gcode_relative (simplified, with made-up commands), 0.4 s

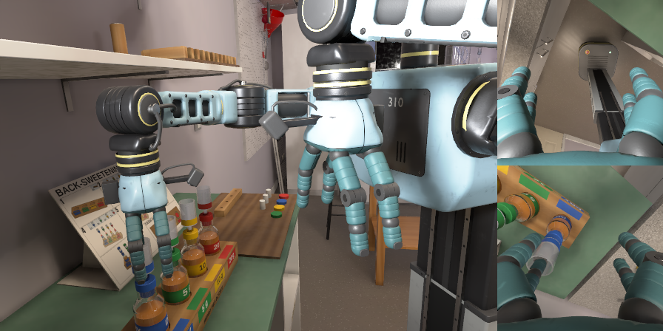R 558 35 239, 0 0 -100, -6 100 0, 90, tips 18 -53 131, 19 53 131, -19 53 131, -19 -54 131. L 330 202 330, 0 0 -100, 0 -100 0, 112, tips 19 66 131, 19 -66 131, -19 -66 131, -19 66 131. Base. Camera 517 514 485, -24 -94 -25, -96 26 -6

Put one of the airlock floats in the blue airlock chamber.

T1 G91 G1 X0.6 Y1.8 Z1.5
